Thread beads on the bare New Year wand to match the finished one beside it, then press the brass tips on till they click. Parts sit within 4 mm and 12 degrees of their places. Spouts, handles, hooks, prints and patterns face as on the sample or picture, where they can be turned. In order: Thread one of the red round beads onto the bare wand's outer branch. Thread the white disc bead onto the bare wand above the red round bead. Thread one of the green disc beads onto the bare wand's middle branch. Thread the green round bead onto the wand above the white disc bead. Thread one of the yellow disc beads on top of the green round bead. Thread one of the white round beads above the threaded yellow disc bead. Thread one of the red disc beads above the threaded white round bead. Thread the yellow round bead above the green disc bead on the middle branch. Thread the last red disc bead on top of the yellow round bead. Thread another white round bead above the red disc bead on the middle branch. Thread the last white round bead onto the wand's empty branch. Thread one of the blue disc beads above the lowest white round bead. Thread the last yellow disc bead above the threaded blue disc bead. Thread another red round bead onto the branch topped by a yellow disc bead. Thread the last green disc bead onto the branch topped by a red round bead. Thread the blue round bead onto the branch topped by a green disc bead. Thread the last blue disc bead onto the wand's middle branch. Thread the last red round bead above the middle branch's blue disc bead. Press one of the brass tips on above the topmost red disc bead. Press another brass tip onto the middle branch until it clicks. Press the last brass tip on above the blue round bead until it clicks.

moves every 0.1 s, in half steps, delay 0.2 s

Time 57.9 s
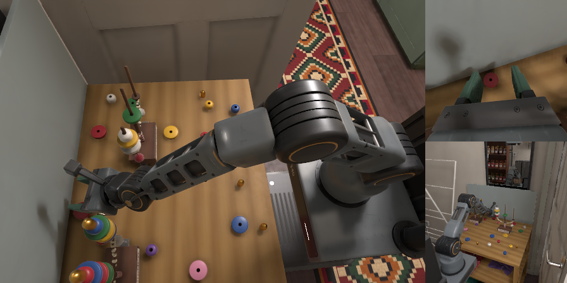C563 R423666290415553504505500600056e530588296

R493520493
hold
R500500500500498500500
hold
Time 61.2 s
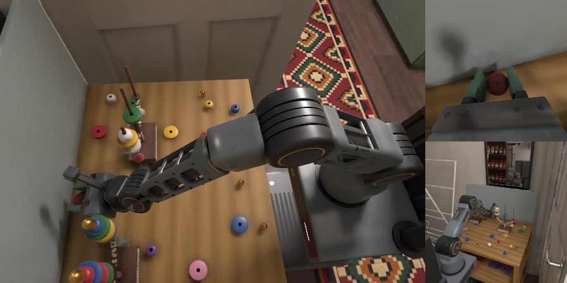C563 R426662292414551505506500600041e533582297

R561414514500520500500
R562416507501518499500
R565418504501518499500
R567418508500518500500
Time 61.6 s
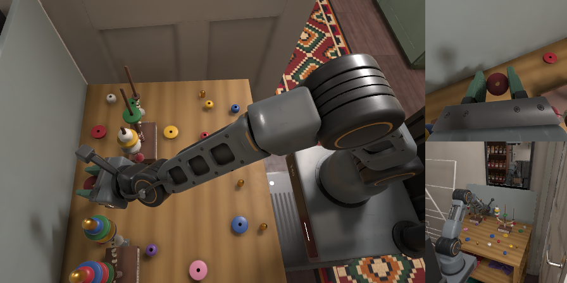C563 R438644295416551517520500598041e547568297

R568418515500518500500
R569422527500516497500
R566426538500516497500
R562432554500516500500
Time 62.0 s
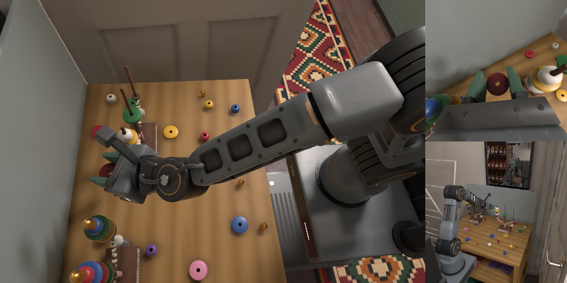C563 R452627298419552527531500595041e564557299

R554440560500516500500
R541454553500512500500
R526470539500508500500
R512486522
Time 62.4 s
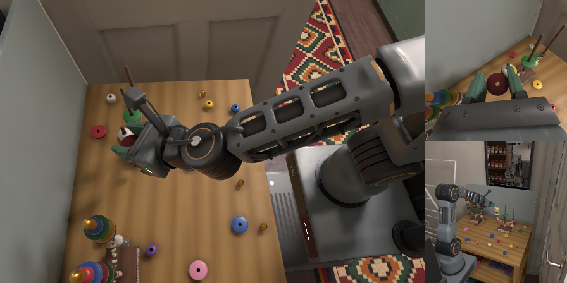C563 R463615308422552534540500592041e578552303

hold
R501498501500502500500
R500500500
hold
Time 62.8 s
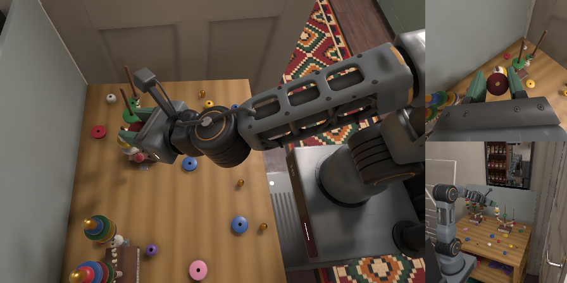C563 R465613311422552536542500591041e581552303

hold
R476500510
R455500521
R451502522
R464500518
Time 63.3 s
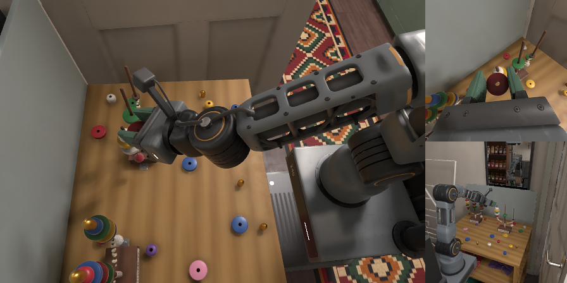C563 R462613312422552536543500590041e577553303

R479502510
R489508506
R496514502
R500520500
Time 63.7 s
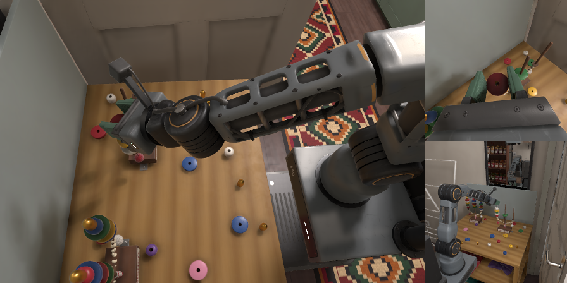C563 R455614316423552536543500590041e572554304

R500524500
R500524500
R500522500
R500518500500500500512
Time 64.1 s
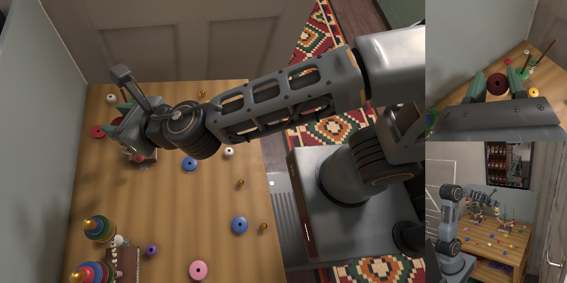C563 R455618316422552536543500591041e570555303

R500510500
hold
hold
hold
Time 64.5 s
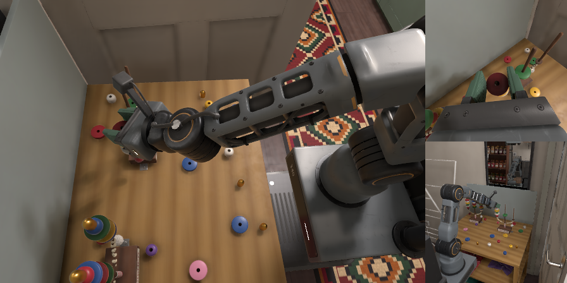C563 R455621316422552536543500591045e569555303

hold
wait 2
R520500494500502500500
R542498488500506500500
R556498487501514499500
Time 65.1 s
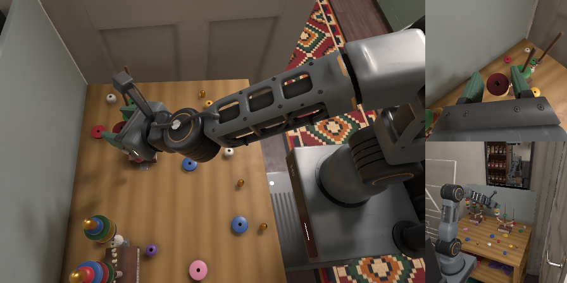C563 R455621316422552536543500590053e570555303

R561500494500526497486
R555506503497534497500
R550508512497538497500
R541510517497538494500
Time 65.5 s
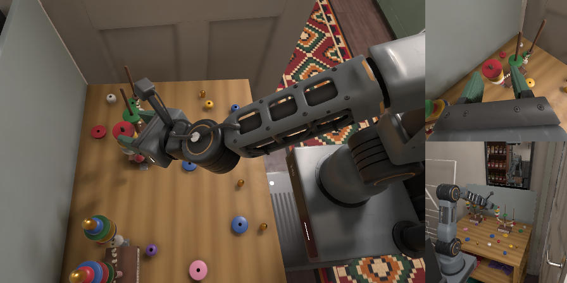C563 R467621314428552546554500584053e576553302

R536510518497540494500
R532512519497540497500
R532512519497538497500
R529510522497538497500
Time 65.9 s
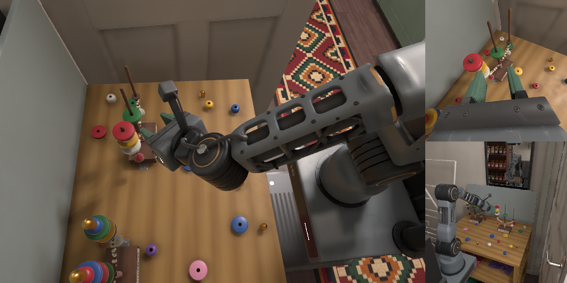C563 R476623317445555563575500566039e575553301

R527512521497540497500
R526514522497540497500
R526514522496540499500
R525514523496540499500
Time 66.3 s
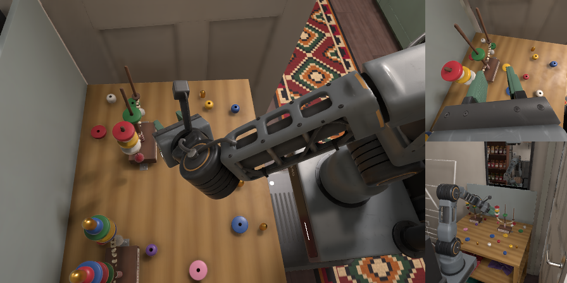C563 R482625321465558574591500542039e570555300

R523514522496538499500
R522512521496538499500
R525514521497538500500
R522514521497538500500
